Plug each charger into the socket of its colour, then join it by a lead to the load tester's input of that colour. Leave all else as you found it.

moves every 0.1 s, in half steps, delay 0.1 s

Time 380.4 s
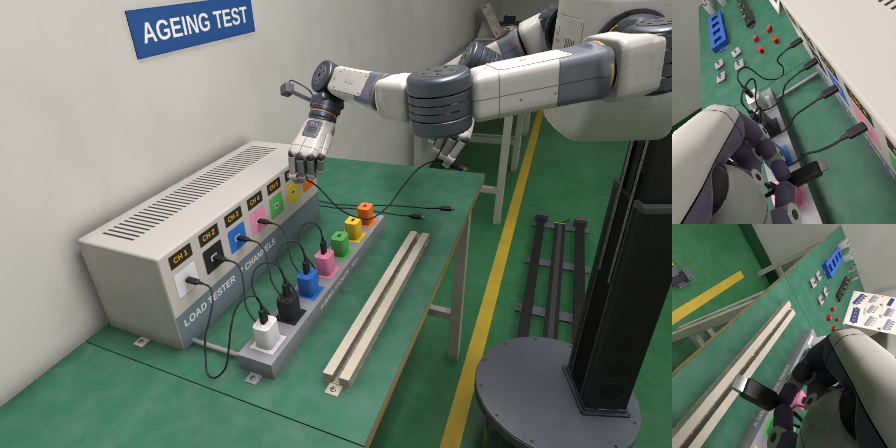C528 R552591480464593510474500404000t517538607i519551609m507545563r490543556l478542551e563573576 L477596478489599505541500591000t517463607i519449608m507455563r490457556l478458551e538544430

hold
hold
hold
hold
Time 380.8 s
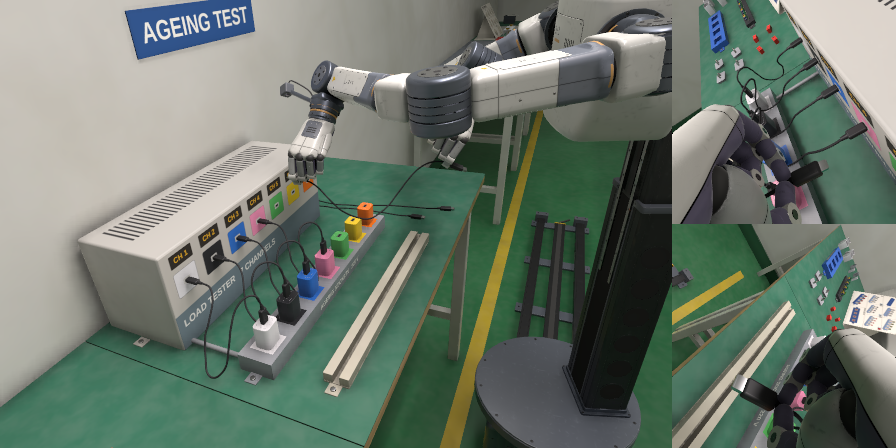C528 R552591480465593510474500404000t517538607i519551609m507545563r490543556l478542551e563573576 L476596477489599505541500591000t517463607i519449608m507455563r490457556l478458551e538544430

hold
hold
hold
R490504497503500510500 L500506503
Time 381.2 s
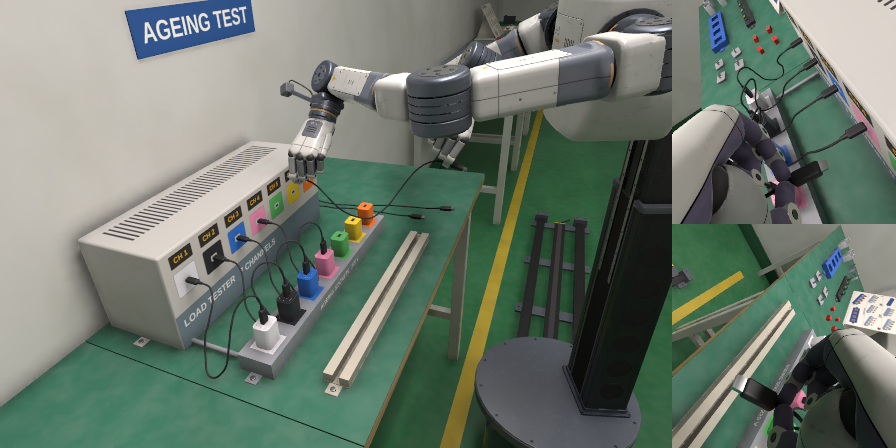C528 R552591480465593510474500404000t517538607i519551609m507545563r490543556l478542551e563573576 L476596478489599505541500591000t517463607i519449608m507455563r490457556l478458551e538544430

R477508497507500521500 L501514506502500501500
R467514497508500532500 L500520510500500503500
R461516495509500537500 L500524510500502503500
R458520492512500540500 L500528513502502504500
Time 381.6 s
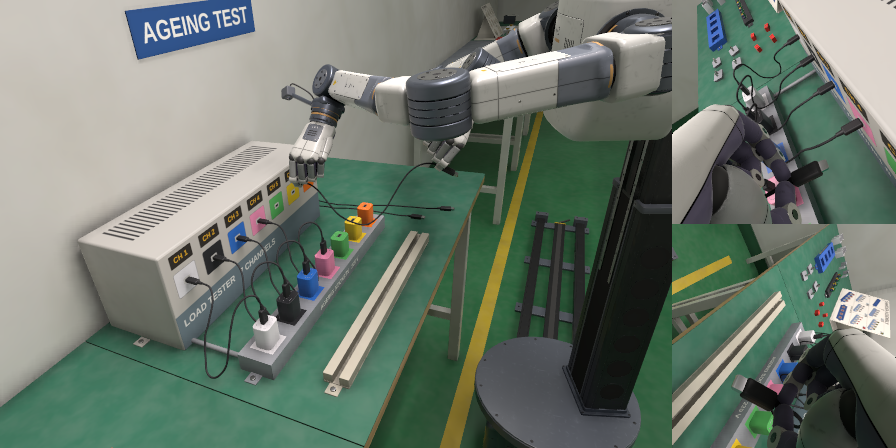C528 R547593479451586514473500404000t517538607i519551609m507545563r490543556l478542551e563572575 L476598479488599505541500591000t517463607i519449608m507455563r490457556l478458551e538545430

R455518493512502540500 L500530513
R455520493511502541500 L502532514502500504500
R457520494511500541500 L502534514502502504500
R457522494512500543500 L500534513502502504500
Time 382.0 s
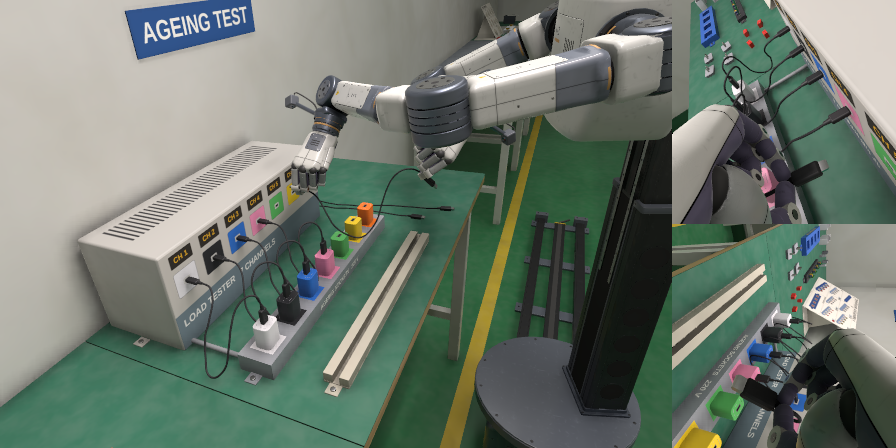C528 R537596478430568520472500404000t517538607i519551609m507545563r490543556l478542551e562572572 L476604481486599507541500591000t517463607i519449608m507455563r490457556l478458551e538548432

R454520494512500543500 L500534513502502504500
R455520493511500541500e497502488 L499532512
R454520494512500540500 L497530508500500503500
R454520494512500540500 L495528506
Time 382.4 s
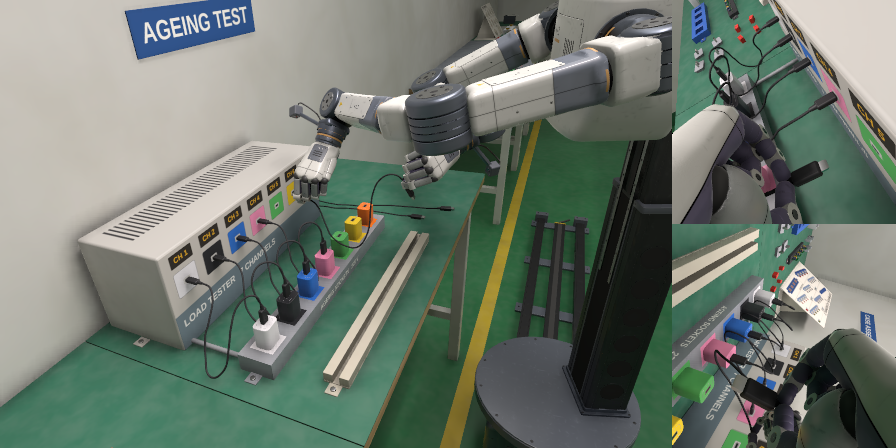C528 R528599477414544525472500404000t517538607i519551609m507545563r490543556l478542551e562574570 L476611484484598508542500591000t517463607i519449608m507455563r490457556l478458551e539552434

R451526495512500540500 L496528505e503510510
R448538498510500539500 L496524505e502502507
R446552504508500535500 L498520503502500501500e501504506
R453558509506500522500 L498518503
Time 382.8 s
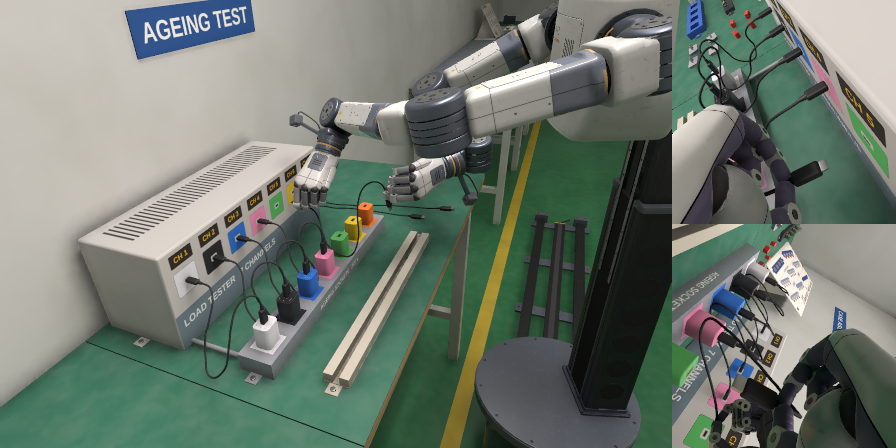C528 R517604477406518528472500404000t517538607i519551609m507545563r490543556l478542551e562575567 L475616485483598508542500591000t517463607i519449608m507455563r490457556l478458551e539554436

R464556510 L497514500
R481536508 L499508502
R493516505500500500500 L500504500
R500502500
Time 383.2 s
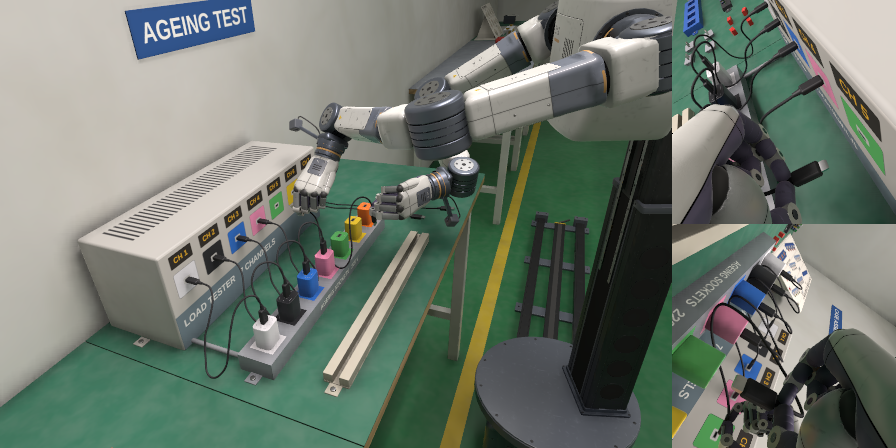C528 R511613478405511528471500404000t517538607i519551609m507545563r490543556l478542551e564579566 L475618485483598508542500591000t517463607i519449608m507455563r490457556l478458551e540555437

hold
hold
L488496503495496496500
L474494507492492491500
L466492511489490489500
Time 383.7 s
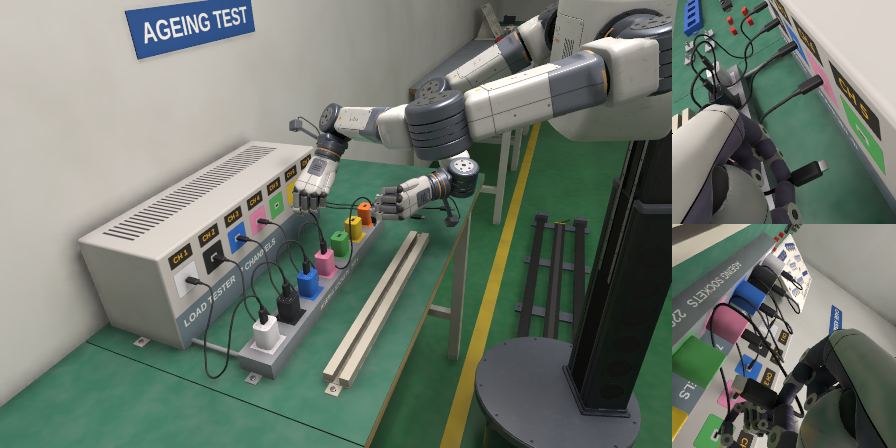C528 R511613478405511528471500404000t517538607i519551609m507545563r490543556l478542551e564579566 L474618485483598507542500591000t517463607i519449608m507455563r490457556l478458551e540556438

L469494511490490490500
L475496509492494494500
L479498507497496498500
hold
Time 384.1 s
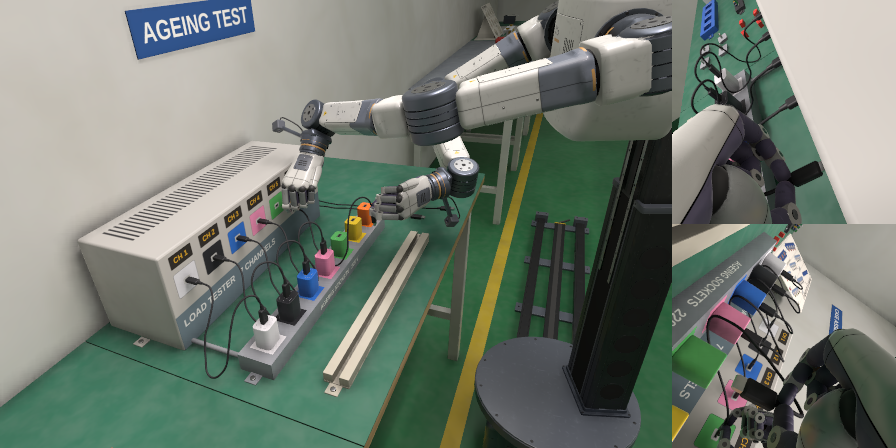C528 R511613478405511528471500404000t517538607i519551609m507545563r490543556l478542551e564579566 L469617487490599500536503593000t517463607i519449608m507455563r490457556l478458551e540554452

hold
hold
L496500502
L493500502
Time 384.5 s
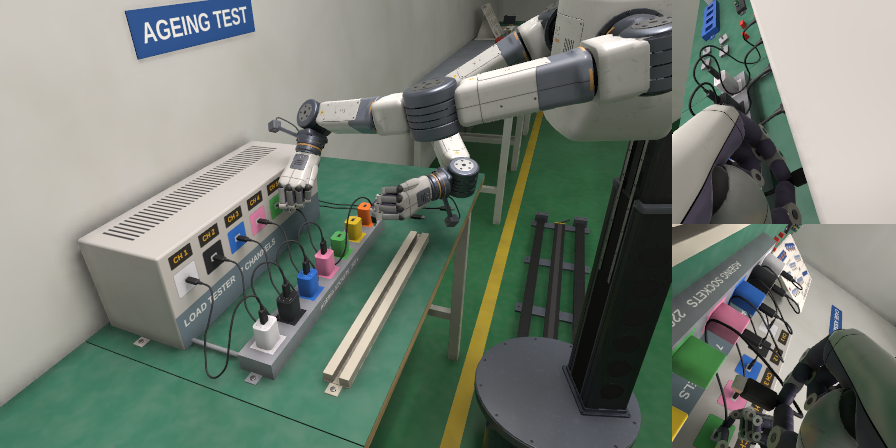C528 R511613478405511528471500404000t517538607i519551609m507545563r490543556l478542551e564579566 L467617487490600500535504593000t517463607i519449608m507455563r490457556l478458551e541554455

L491498505501500498500
L489498507503502500500
L485498509t502486492i503513491
L483500509502504501500t503484490i503515489
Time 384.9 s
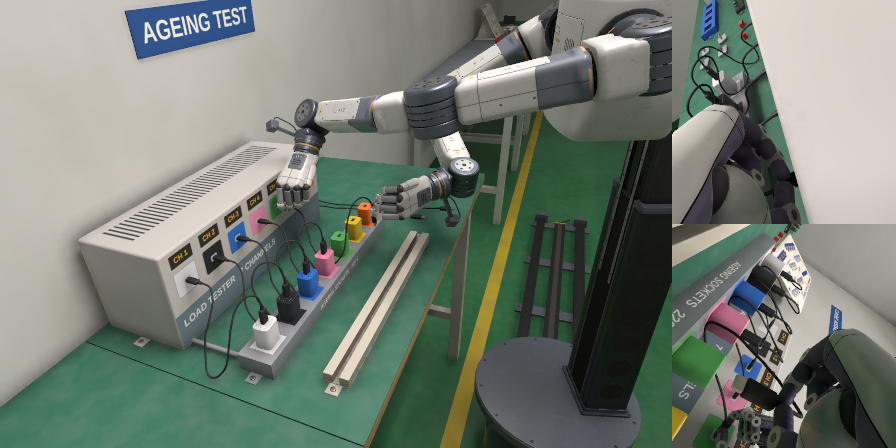C528 R512612478405511528471500404000t517538607i519551609m507545563r490543556l478542551e564579566 L466617488491600501535503593000t516463607i519449608m507455563r490457556l478458551e541554458

L479500514500506500500t504482488i504517486
L479500517t505480487i505519485
L480498515t505478485i505521483
Lt505477484i505521482
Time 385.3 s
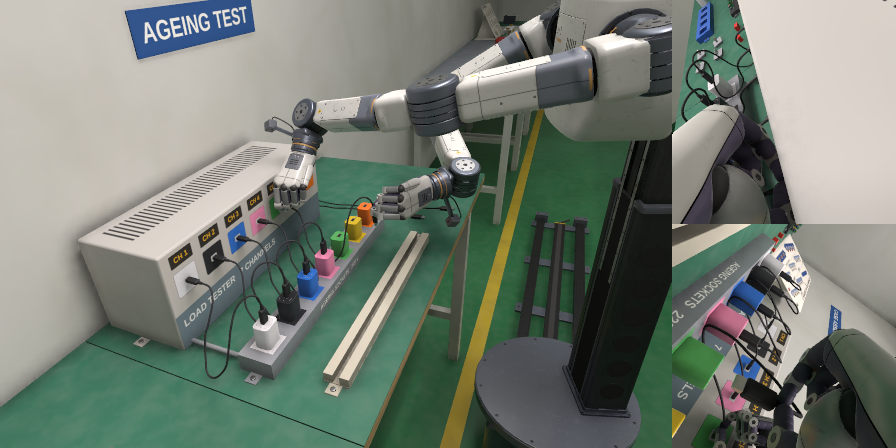C528 R512612478405511528471500404000t517538607i519551609m507545563r490543556l478542551e564579566 L465617488491600501537502593000t515463607i519449608m507455563r490457556l478458551e542554462

L480500512i505522481
hold
hold
L491500505t505480485i505519483m500500501r500500501l500500501
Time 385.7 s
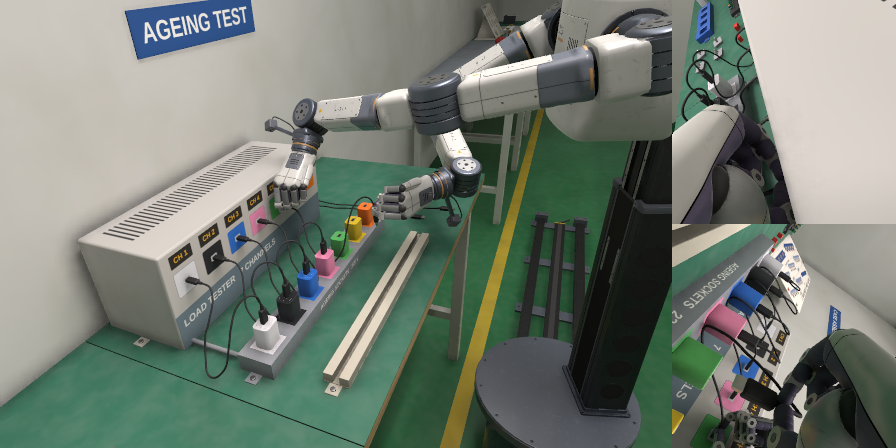C528 R512612478405511528471500404000t517538607i519551609m507545563r490543556l478542551e564579566 L465617488491600501537503593000t515462607i519448609m507455563r490457556l478458551e543554463

L500500500t503490493i502508492m500500502r500502504
L501500498t502504498i499493498m499500506r500502507l501503505
Lt502509501i499487500m499501507r500502508l501503508
Lt502510502i498486500m500500506r500501506
